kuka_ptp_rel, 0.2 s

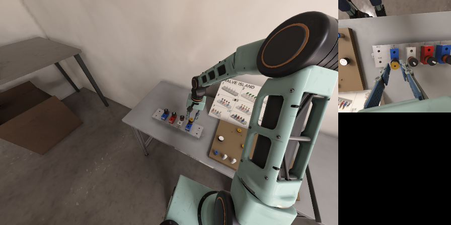R joints -7 35 24 106 -20 43 36, 463 209 98, 1 0 -100, -11 99 0, 33. Torso joints 436. Base. Head 24 50. Camera -10 166 694, 59 26 -77, 40 -92 0

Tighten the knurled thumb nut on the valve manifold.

PTP_REL {A1 3.99, A2 1.07, A3 5.20, A4 0.11, A5 -4.52, A6 0.88, A7 -19.98}
